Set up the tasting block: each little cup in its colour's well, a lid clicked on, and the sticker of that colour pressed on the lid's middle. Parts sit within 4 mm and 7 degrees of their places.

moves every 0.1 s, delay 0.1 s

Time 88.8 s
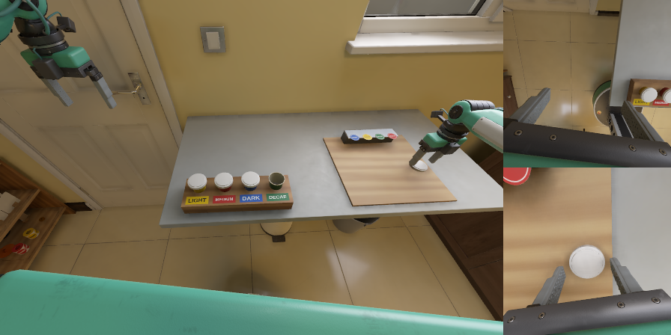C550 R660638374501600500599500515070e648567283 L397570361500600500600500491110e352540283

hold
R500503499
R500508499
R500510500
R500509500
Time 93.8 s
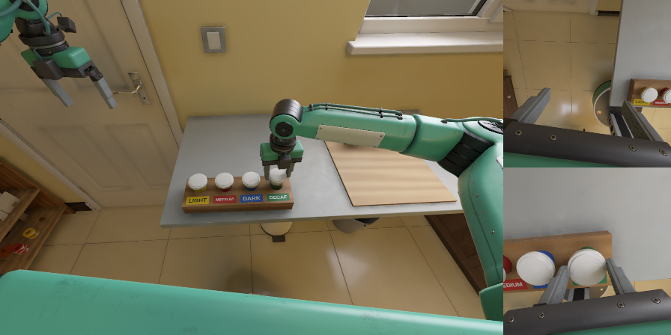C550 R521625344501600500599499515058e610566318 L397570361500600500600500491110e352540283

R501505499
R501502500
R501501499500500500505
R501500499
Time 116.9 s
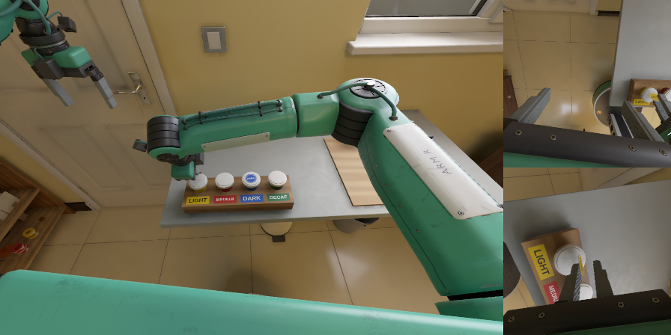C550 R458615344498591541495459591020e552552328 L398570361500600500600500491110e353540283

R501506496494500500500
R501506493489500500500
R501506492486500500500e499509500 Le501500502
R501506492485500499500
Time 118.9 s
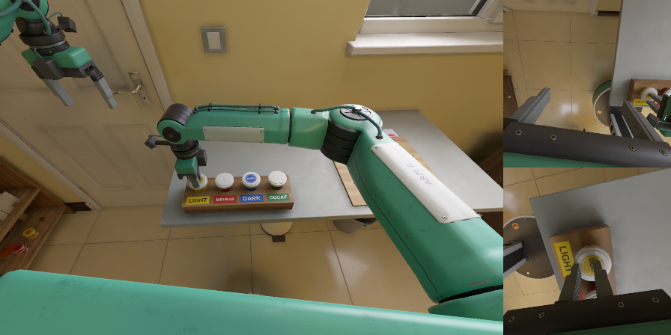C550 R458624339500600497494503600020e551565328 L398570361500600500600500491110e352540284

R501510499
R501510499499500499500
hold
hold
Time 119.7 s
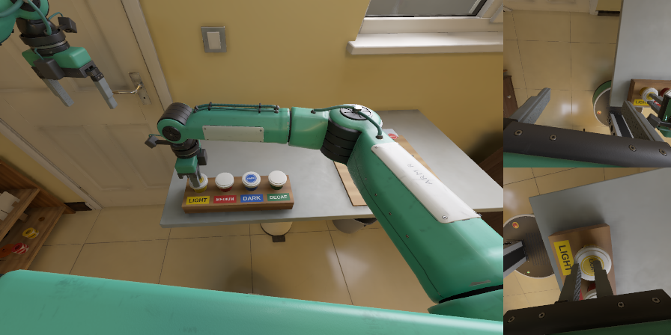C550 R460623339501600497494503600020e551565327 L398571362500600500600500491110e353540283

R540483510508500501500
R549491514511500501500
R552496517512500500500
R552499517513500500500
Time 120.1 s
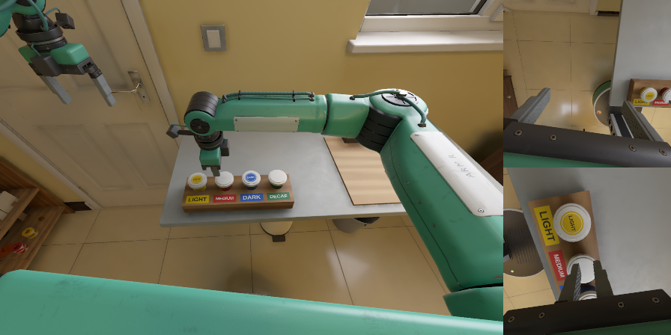C550 R478616345499599511494489599020e568558329 L398569361500600500600500491110e353539284

R551501516512500500500
R552501516511500500500e549495490
R553502516511500500500e549496487
R552502515510500500500e547499485
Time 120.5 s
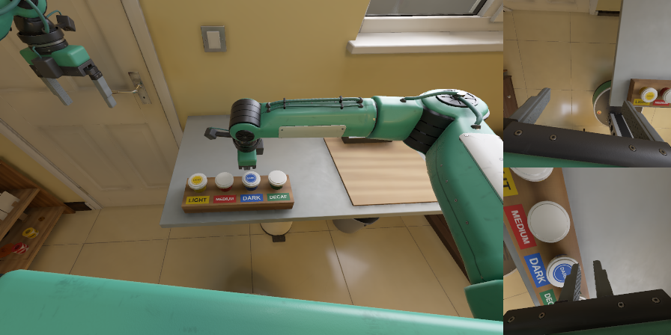C550 R500618353498596529494471596020e590556326 L398570361500600500600500491110e353540283

R552503515510500500500e546502482
R551502516510500501500e545500479
R551502515510500500500
R553501515510500500500
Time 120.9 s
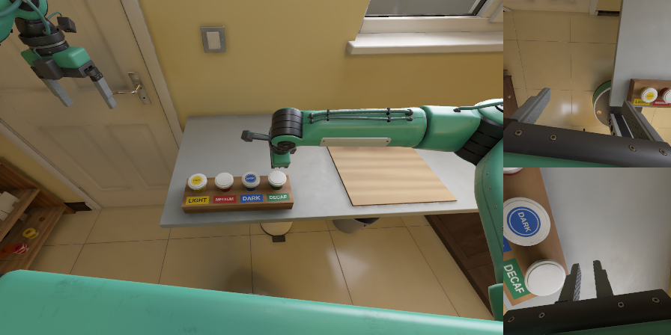C550 R522620360497590543494457590020e611556318 L397570361500600500600500491110e352540283

R553502515510500500500
R553503515510500500500
R552502515510500501500e536505468
R553502515510500501500e533504467
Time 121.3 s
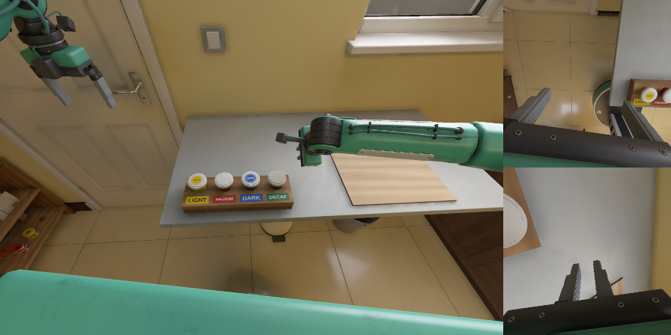C550 R544621368496583556494444583020e629558305 L397570361500600500600500491110e352540283

R551501515510500500500e529505468
R551501515510501500500e528505467
R552501514510501500500e525505467
R552502514510500500500e523505467
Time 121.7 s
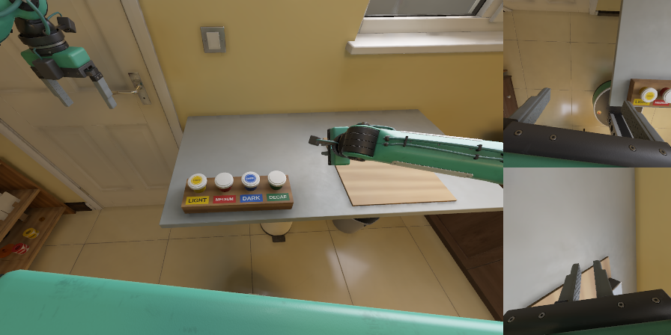C550 R567622375496573568496432573020e644559290 L397570361500600500600500491110e352540283

R551501514510500501500
R551500515511500501500
R552501515511500500500
R552502514511500500500
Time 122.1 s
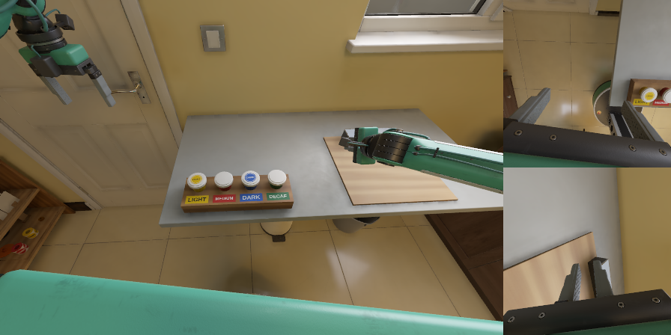C550 R589622382495562578496421562020e653561276 L397569361500600500600500491110e352540284

R552501514511500500500
R551502515512500501500e506510482
R549502515514500501500e504515484
R550504515515500501500e502522486
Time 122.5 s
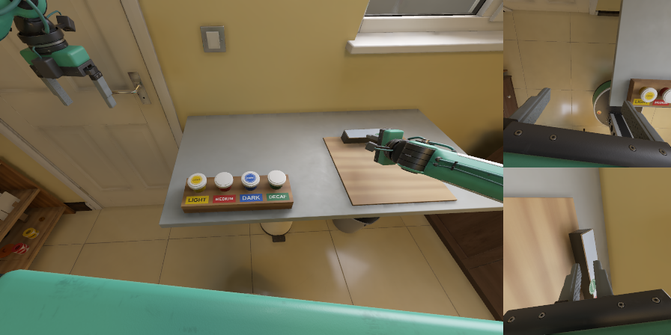C550 R611624390494547588497412547020e657566265 L397570362500600500600500491110e352540284

R545508513510500500500
R539510512505500500500
R524509510503500500500
R512509506502501500500
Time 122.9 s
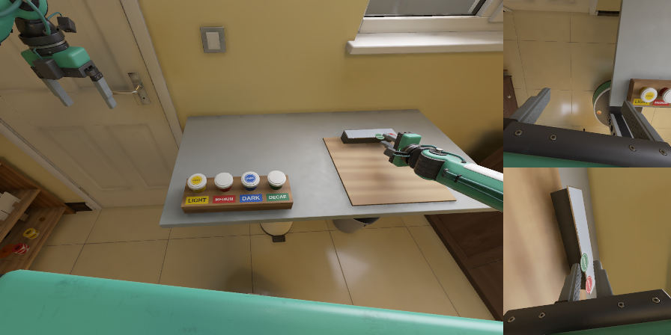C550 R630628396494536593498407535020e658574261 L397570362500600500600500491110e352540284

R503505502
R500501500501500500500
hold
hold
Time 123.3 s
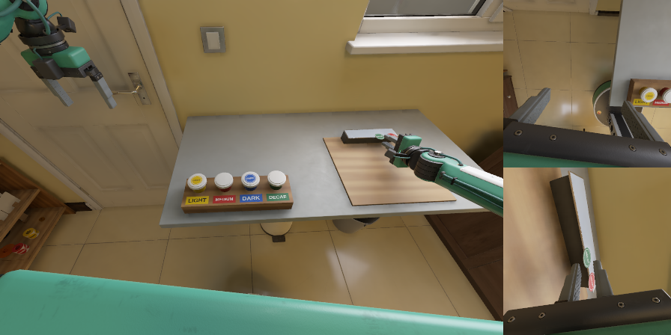C550 R631630398494534594498406534020e657578261 L397570361500600500600500491110e352540284

hold
R500499499
R500500501
R499501505
R498502509500500500497
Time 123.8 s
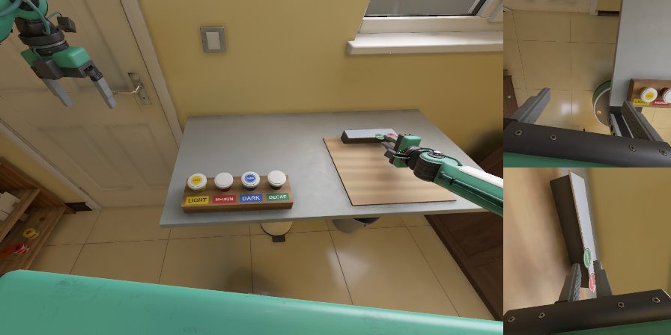C550 R631630398494534594498406534020e657578262 L397570362500600500600500491110e352540284

R498503510
R498502508
R500500504
L500499498
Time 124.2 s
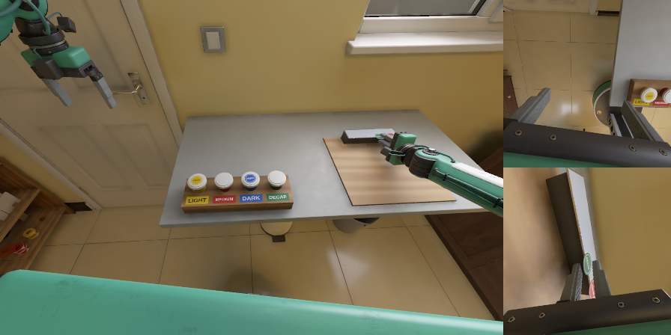C550 R631632402494534594498406534017e655580265 L397570361500600500600500491110e352540283

hold
R500500499500500500483
hold
R499499499
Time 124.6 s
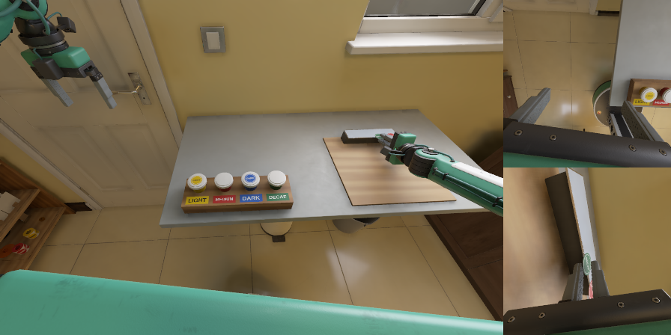C550 R631632403494534594498406534003e655580266 L397570361500600500600500491110e352540283

hold
hold
R500497499
R499492498
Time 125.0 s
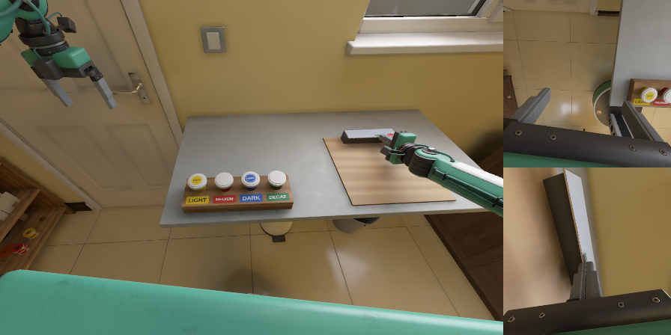C550 R631631403494533594498406533000e655580266 L397570362500600500600500491110e352540284

R492488496
R483485492498500500500
R471486486496500500500
R460488481493500499500
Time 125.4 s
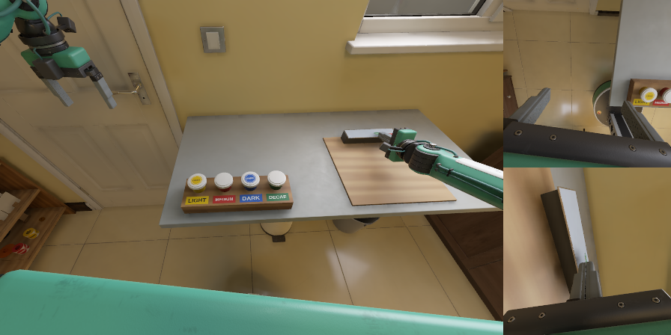C550 R623625399494536593498407536000e656573266 L397570361500600500600500491110e352540283

R454491478490500499500
R452492477488500500500
R452493477487500500500
R451493476488500499500e494482517
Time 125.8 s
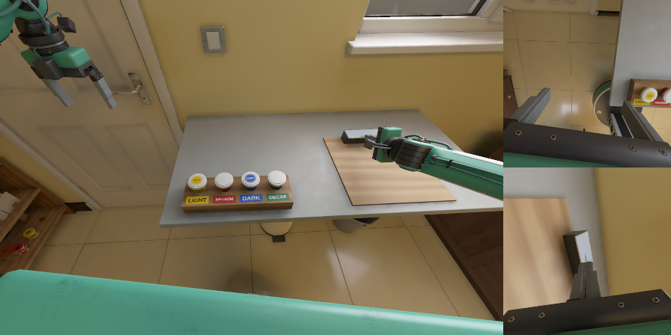C550 R606622391494549587497413549000e657565268 L397570361500600500600500491110e352540283

R450494476489500499500e491486521
R452494477490500500500e489488523
R452494477490500500500e488490524
R452493477490500500500
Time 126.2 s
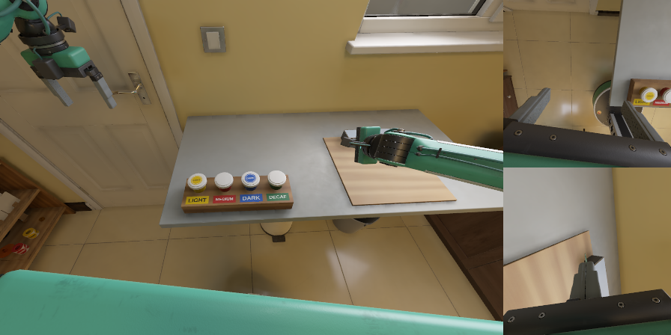C550 R585619380495563577496422563000e653558275 L397570361500600500600500491110e352540283

R451493476490500500500
R451492477490500500500
R451493476490500500500
R451493476490500500500e473488534
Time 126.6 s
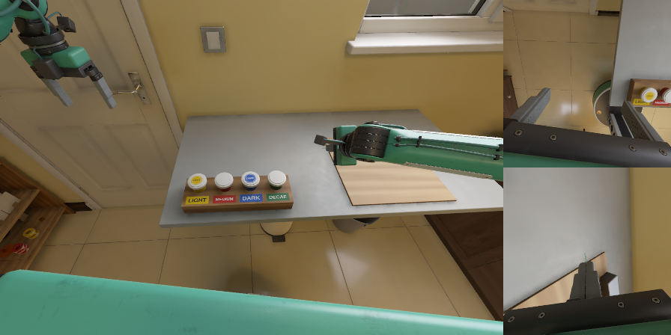C550 R561616368496576565495434575000e644554290 L397570361500600500600500491110e352540283

R452493476489500500500
R452494475489500499500
R452495474487500499500
R453494475486500500500e462489531
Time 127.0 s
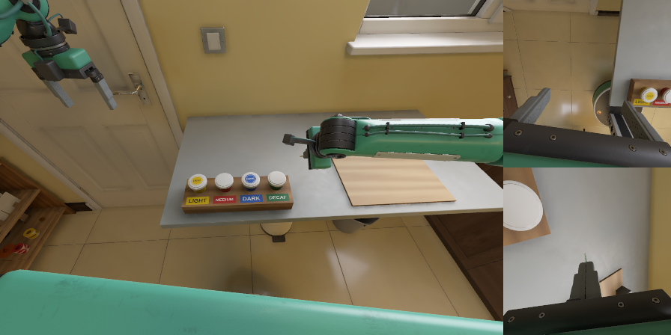C550 R542615358497584553495446584000e634551302 L397571361500600500600500491110e352540283

R456495478490500500500
R461497481494500500520
R473499486
R485502491499500501500
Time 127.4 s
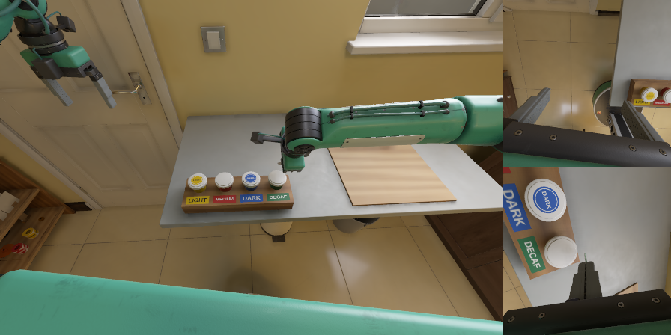C550 R524613349498591542494458591012e618547313 L397570361500600500600500491110e352540283

R495501495
R500500498
hold
hold
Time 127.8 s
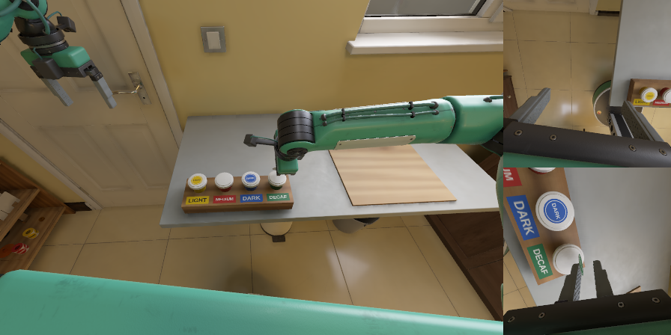C550 R522613348498591541495459591020e614548315 L397570361500600500600500491110e352540283

hold
hold
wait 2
R501504498
R501508498499500500500
